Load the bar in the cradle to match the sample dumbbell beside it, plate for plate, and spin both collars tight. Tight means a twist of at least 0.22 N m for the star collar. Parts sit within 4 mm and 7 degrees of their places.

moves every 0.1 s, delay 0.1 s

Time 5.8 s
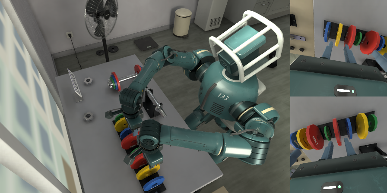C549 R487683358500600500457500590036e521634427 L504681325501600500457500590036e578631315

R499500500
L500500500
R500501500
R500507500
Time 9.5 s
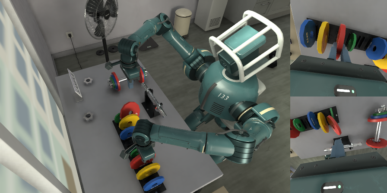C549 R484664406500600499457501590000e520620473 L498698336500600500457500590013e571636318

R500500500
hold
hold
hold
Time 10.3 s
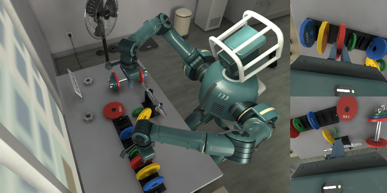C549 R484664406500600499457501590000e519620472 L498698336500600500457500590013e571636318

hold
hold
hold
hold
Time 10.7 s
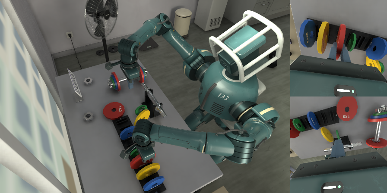C549 R484664406500600499457501590000e520620472 L498698336500600500457500590013e571636318

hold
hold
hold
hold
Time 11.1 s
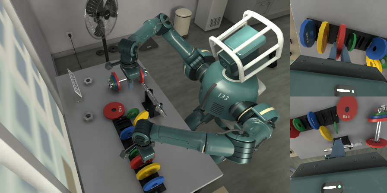C549 R484664406500600499457501590000e519620472 L498698336500600500457500590013e571636318

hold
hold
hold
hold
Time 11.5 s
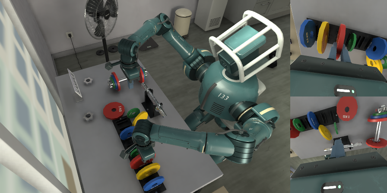C549 R484664406500600499457501590000e520620472 L498698336500600500457500590013e571636318

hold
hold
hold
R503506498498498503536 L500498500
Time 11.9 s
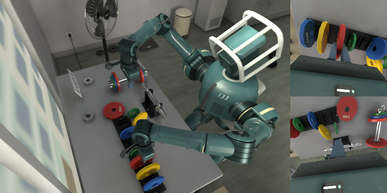C549 R484664406500600499457501590000e519620472 L498698336500600500457500590013e571636318

R507512495496495506500 L500495500
R511518493493492509500 L500492500
R514523491491491511500 L500489500
R515525490491490512500 L500489501
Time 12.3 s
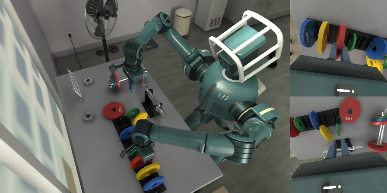C549 R486668404493600494451502587020e520620477 L498697336501600500457500590013e571636318

R516525489491489512500e504501518
R516526488491489512500 L500493501
R516526489491489512500
R516525490490490512500e495510514
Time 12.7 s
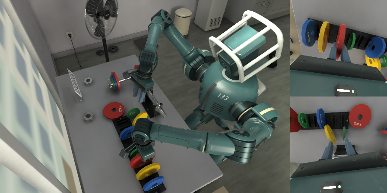C549 R493679400478595479438503578036e521621485 L498695336500600500457500590013e571635318

R516523490491490512500e493512511
R515519491493492509500e495508506 L501497500
R511514493495494506500e498502501
R506508497
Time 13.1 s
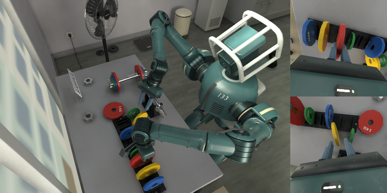C549 R499689395467587464427501569036e520625489 L498695336500600500457500590013e571635319

hold
R501501500500500500500
hold
hold
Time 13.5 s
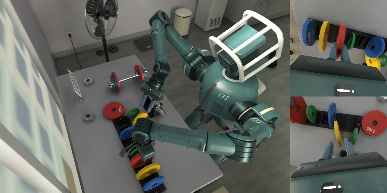C549 R501691394466586462426500567036e519624489 L498695336500600500457500590013e571635318

R500499501
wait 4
R499506500496500503500
R498513499494500505500e494510505
R495520494494500504500e487516498
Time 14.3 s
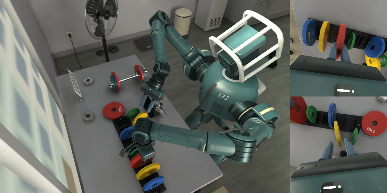C549 R500692394465585460426500567036e519625489 L498695336500600500457500590013e571635318

R490522489e485514489
R490520489499500501500e488509485
R493515492
R497507496 L501496501
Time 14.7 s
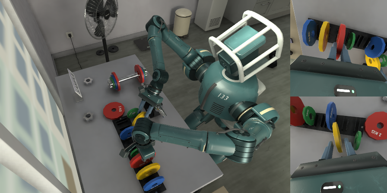C549 R497700391462581456426501567036e514630487 L498695336500600500457500590013e571635318

R499502499
hold
R501500500500500500464
hold
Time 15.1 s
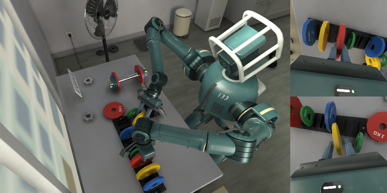C549 R496703390461581456426501567036e513631485 L498695336500600500457500590013e571635318

hold
hold
hold
hold
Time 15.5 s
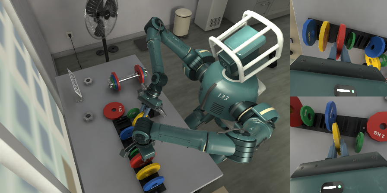C549 R496703390461581456426501567012e513631485 L498695336500600500457500590013e571635318

R500498501
R500490501
R500483501500501500500
R499480499501502498500
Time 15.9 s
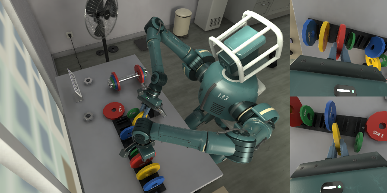C549 R496701390462582457426501567012e513631485 L498695336500600500457500590013e571635318

R497483499504504494500
R493486498507506491500
R489487497509508488500
R487488495510508487500
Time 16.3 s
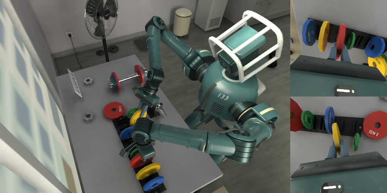C549 R494696389469589466431503572012e514629483 L498695336500600500457500590013e571635318

R485489494510508487500
R484491493510509487500
R483492493511509487500
R483494493511509487500
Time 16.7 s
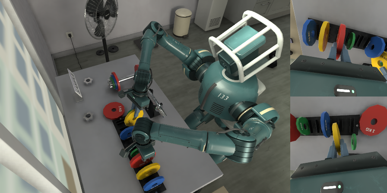C549 R487692387485598484441504581012e511630471 L498695336500600500457500590013e571635318

R482496492510509487500
R482499492510509487500
R482501492510508488500
R485502493507506491500
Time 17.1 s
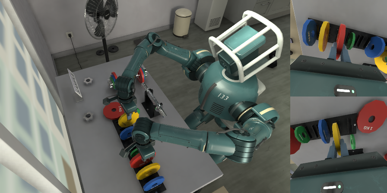C549 R479693383506600502453501588012e508637450 L498695336500600500457500590013e571635318

R487501494504504494500
R492498497
hold
R500497501
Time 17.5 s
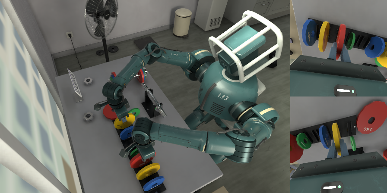C549 R475694381512599506456500590012e508641443 L498695336500600500457500590013e571635318

R500497501500501500500
hold
hold
hold
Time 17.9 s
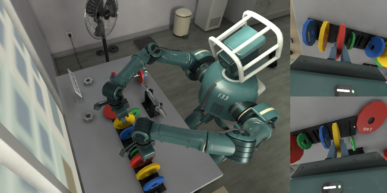C549 R475694381512599505457500590012e508641443 L498695336500600500457500590013e571635318

hold
R502497501
R502496501
R502496501
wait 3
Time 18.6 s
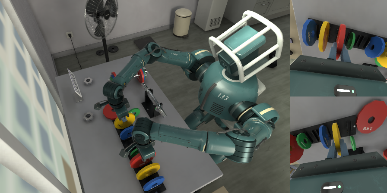C549 R475694381512599505457500590012e508641443 L498695336500600500457500590013e571635318

R500498501
R500501500
R500503500
R501503500
R501503501
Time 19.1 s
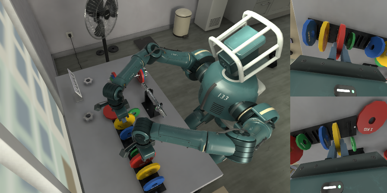C549 R475695381512599505457500590012e507642443 L498695336500600500457500590013e571635318

R501503501e501498499
R501503501
R501502500
R501503500
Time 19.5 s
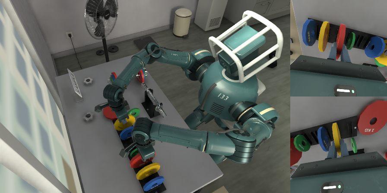C549 R475698381512599505457500590012e507642444 L498695336500600500457500590013e571635318

R501503500
R501503501
R501502501
R500502501
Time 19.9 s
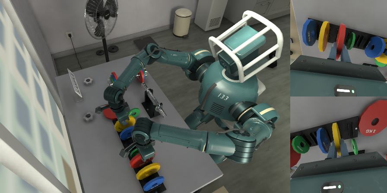C549 R475700381512599506457500590012e507643444 L498695336500600500457500590013e571635318

hold
R501497500
hold
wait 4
R501497500500500500516
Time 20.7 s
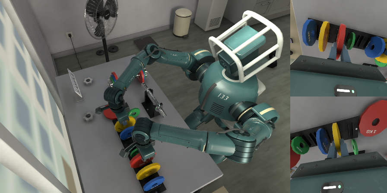C549 R475701381512599506457500590012e507643444 L498695336500600500457500590013e571635318

R501499500
hold
hold
R500501501
